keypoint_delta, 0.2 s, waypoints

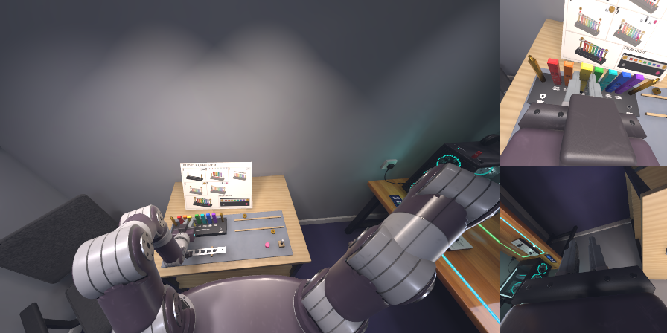R 438 716 237, 30 93 21, -95 26 20, 22. L -310 802 419, -8 45 89, 100 0 9, 17. Base. Camera 930, 0 70 72, 100 0 0

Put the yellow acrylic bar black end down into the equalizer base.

R500500500500501500500501500 L501501504482503497515504500 B500500500
